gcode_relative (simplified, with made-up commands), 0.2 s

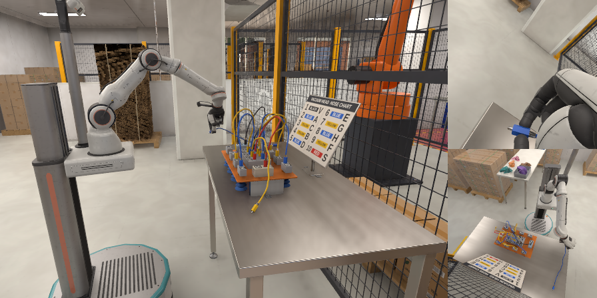R 674 221 986, 0 0 -100, 16 99 0, 1, tips 24 50 154, 26 80 155, 9 64 89, -14 61 79, -32 60 72. Base. Camera 205 -1385 1368, 31 91 -28, 95 -32 -1

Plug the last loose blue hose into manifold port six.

G91 G1 X-22.5 Y-1.2 Z36.1 A-0.6 B-5.9 C-0.1 S0.0
M100 (thumb) 1.5 3.3 -3.1
M100 (index) 1.1 -2.7 -2.5
